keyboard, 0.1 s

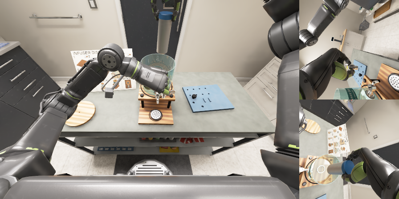R 56 98 467, 10 98 15, -86 1 51, 44, tips 15 13 124, 24 72 125, 6 73 125, -10 43 56, -22 42 51. L 56 302 277, 45 83 34, -81 21 55, 10, tips 16 -30 124, 16 -64 125, 6 -45 62, -10 -43 56, -22 -42 51. Base. Head 0 52. Camera 601, 0 79 62, 100 0 0

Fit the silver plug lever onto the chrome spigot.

R> d1 x15 L> d1 x10 B 0 9 0.1
